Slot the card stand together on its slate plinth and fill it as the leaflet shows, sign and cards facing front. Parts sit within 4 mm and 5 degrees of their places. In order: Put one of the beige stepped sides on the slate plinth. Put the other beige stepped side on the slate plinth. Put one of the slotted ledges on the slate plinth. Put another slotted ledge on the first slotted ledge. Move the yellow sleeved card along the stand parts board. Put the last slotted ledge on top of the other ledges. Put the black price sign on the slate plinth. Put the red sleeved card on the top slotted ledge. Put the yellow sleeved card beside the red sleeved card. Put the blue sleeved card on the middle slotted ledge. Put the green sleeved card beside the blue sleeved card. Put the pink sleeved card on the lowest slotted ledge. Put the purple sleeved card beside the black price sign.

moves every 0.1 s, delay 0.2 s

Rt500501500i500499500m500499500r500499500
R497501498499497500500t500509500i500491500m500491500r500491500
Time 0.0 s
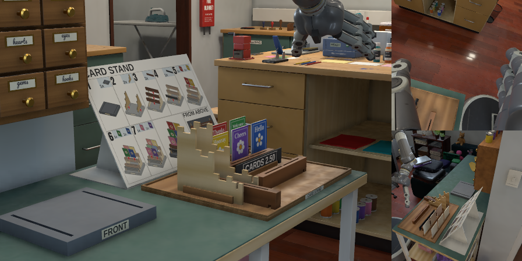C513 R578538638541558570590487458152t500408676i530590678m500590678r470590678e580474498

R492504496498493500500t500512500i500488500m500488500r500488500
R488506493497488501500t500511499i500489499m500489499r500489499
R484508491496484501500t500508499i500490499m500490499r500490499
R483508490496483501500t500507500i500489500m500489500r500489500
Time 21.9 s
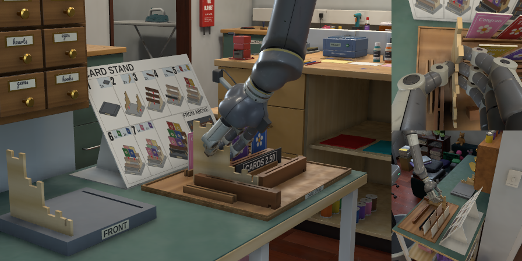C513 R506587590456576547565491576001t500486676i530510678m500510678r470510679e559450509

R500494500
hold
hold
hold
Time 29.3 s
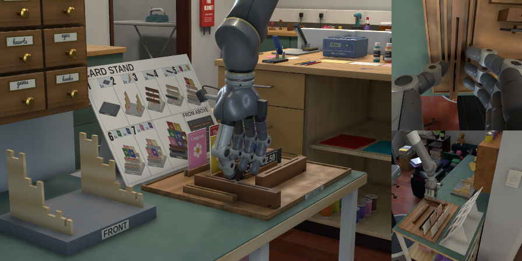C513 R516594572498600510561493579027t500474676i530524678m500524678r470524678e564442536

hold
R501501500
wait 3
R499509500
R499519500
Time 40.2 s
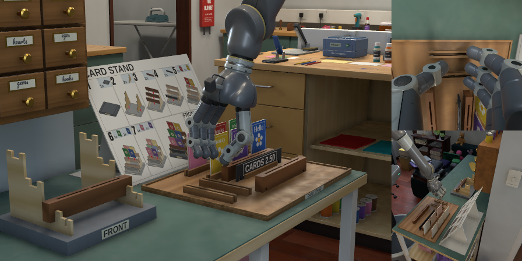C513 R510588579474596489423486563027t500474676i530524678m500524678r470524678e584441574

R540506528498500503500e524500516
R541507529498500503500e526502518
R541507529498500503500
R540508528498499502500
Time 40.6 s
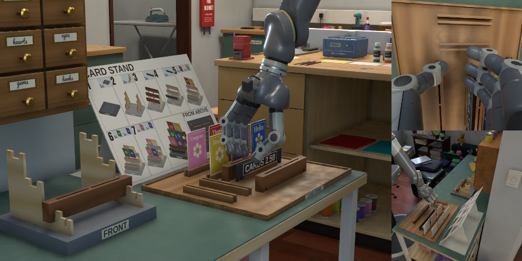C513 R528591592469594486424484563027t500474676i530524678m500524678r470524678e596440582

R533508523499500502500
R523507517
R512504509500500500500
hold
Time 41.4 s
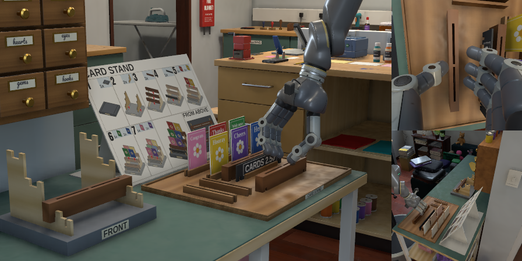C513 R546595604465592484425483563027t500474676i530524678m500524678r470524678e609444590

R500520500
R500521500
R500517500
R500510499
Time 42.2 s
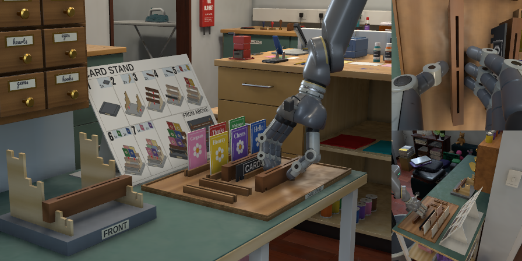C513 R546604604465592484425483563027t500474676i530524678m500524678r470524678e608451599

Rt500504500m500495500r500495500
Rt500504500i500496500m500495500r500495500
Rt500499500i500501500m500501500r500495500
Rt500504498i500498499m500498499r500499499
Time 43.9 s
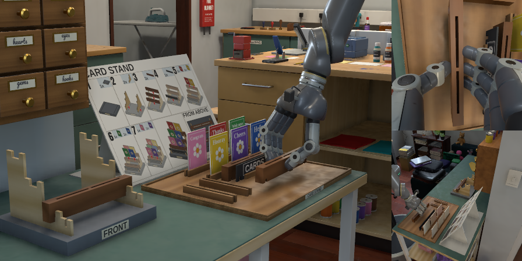C513 R546599604465592484425483563015t500480675i530517678m500518678r470518677e608446594

R470484481500500501500
R460490476501500501500
R455492475501500501500
R454492473
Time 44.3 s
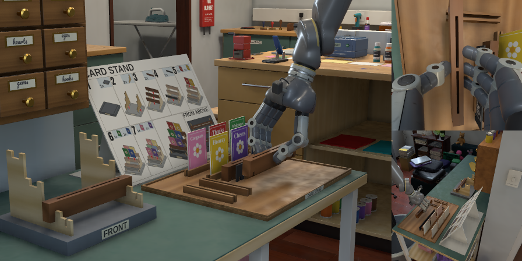C513 R534593597465592485425482563015t500480675i530517678m500518678r470518677e601443587

R455491473501500501500
R454491473501500502500
R454492473
R455491474500501502500
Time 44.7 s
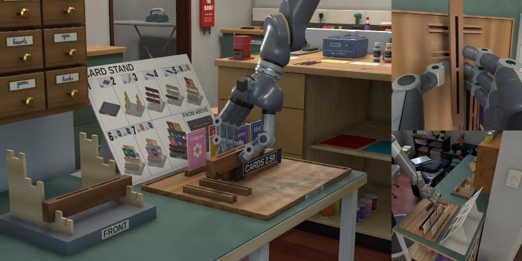C513 R513589585464592486425480563015t500480675i530517678m500517678r470518677e588442580

R455490473501501502500
R456490473
R456489472501500501500
R457488472
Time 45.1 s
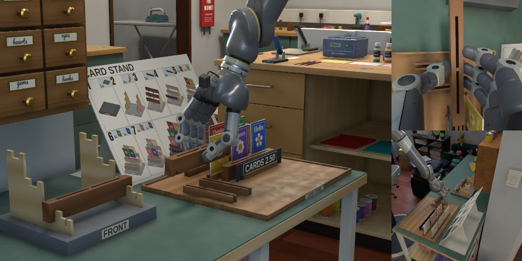C513 R493585573462592486426479564015t500480675i530517678m500517678r470518677e576442570

R458487470501500502500
R458486469
R459487469
R460487469501500502500
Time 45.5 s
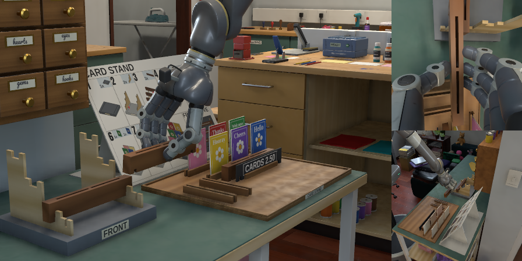C513 R474580560461591487426477564015t500480675i530517678m500517678r470518677e566444558

R459488469501501502500
R458490470501501502500
R455494473
R454498478501500501500
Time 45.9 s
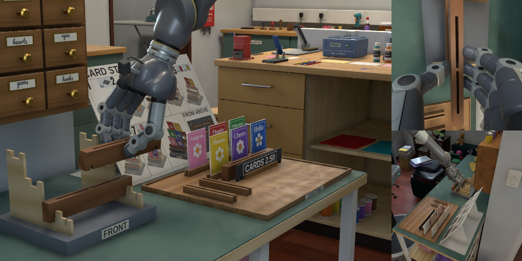C513 R455575546459590488427475564015t500480675i530517678m500517678r470518677e557447545

R461504488
R471509496
R485507501500500502500
hold
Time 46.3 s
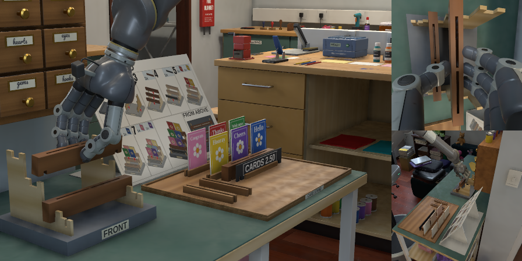C513 R438577540459591489427475564015t500480675i530517678m500517678r470518677e547457539

R501499501
hold
hold
hold
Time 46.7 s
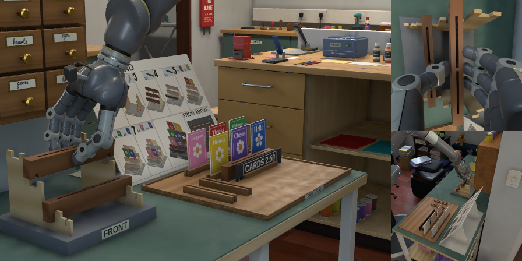C513 R437577540458590489427473564015t500480675i530517678m500517678r470518677e546457540

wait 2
R500502500
R501504501
R501505501
R500505500
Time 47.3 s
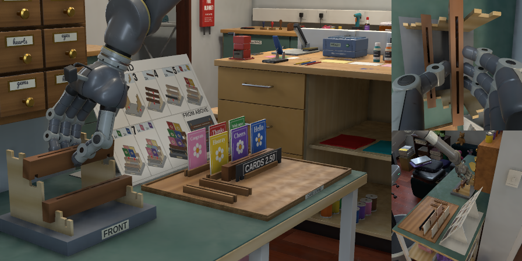C513 R437578540458590489428473564015t500480675i530517678m500517678r470518677e546458540

R500505500
R501505500
R501503500
R501501499499500499500
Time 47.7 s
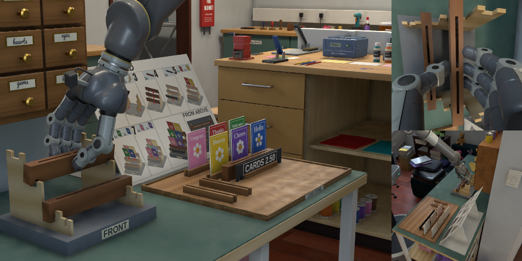C513 R437580540458590489427473564015t500480675i530517678m500517678r470518677e545459541

R501502500498500497500
R500503501497500495500
R499504501496500494500t500519492i500488496
R499505501496500495500
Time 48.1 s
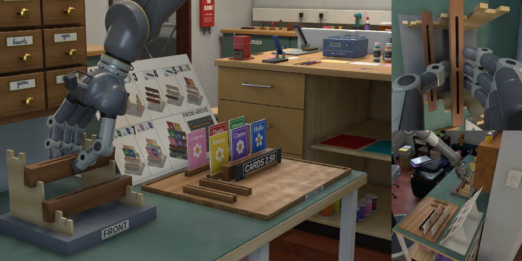C513 R437581540460591488427477564015t500480675i530517678m500518678r470518677e544460541

R499505501497500497500
R500503500498500498500
R500501500
hold
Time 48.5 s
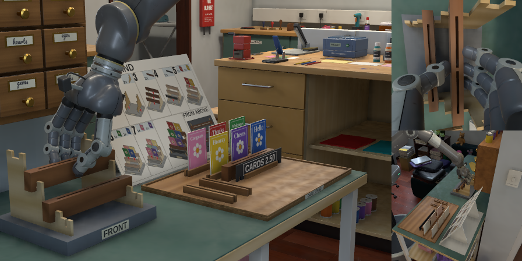C513 R437584541466593483426485565015t500480675i530517678m500518678r470518677e541464543

hold
Rt500510497i500494498m500495499r500495499
Rt500499500i500499500m500499500r500499500
Rt500498500i500501500m500501500r500501500
Rt500497500i500503500m500503500r500503500
Rt500497500i500504500m500504500r500504500
Rt500497500
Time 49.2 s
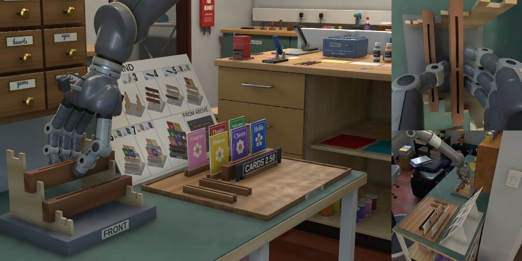C513 R437583541467593483426485565018t500478676i530519678m500519678r470519678e541464544

Ri500504500m500503500
Rr500502500
Rt500499500m500502500
Rt500499500
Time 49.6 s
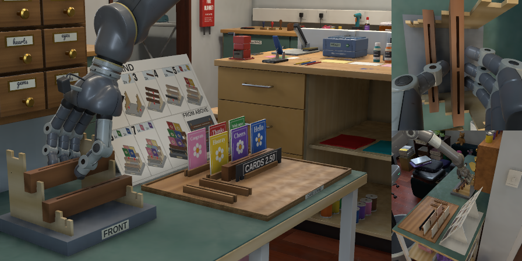C513 R437584541467593482426486565025t500475676i530523678m500523678r470523678e541464544

hold
hold
R501482500
R503463500
R511454507
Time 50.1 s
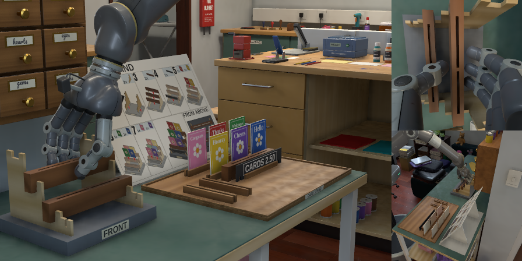C513 R437581541467593482426486565027t500474676i530524678m500524678r470524678e542462543

R520458516
R528475527
R534493535
R535505539
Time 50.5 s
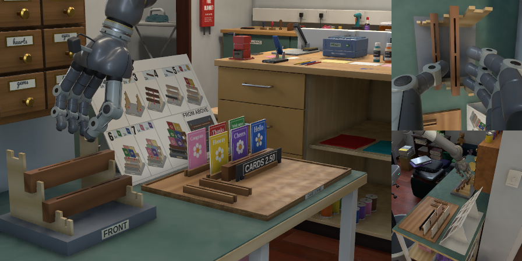C513 R445564547466592483426485565028t500474676i530524678m500524678r470524678e553451545

R534510539500499499500
R534512539
R533512540
R533510539
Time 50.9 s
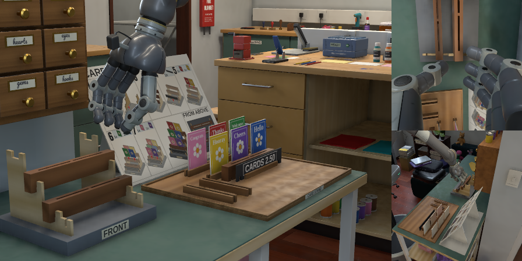C513 R460568565466593483425485565028t500474676i530524678m500524678r470524678e561446554

R533509540
R533508539500500499500
R534507539
R535506539500499499500
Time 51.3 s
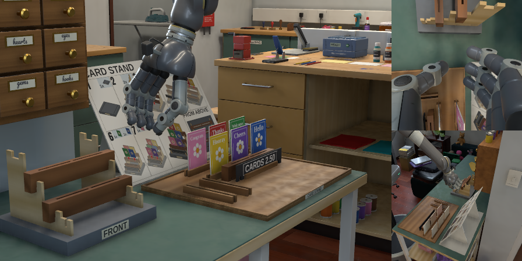C513 R475572582467593483425485565028t500474676i530524678m500524678r470524678e567445563

R535504539
R535504538
R535503538e512499513
R535503538
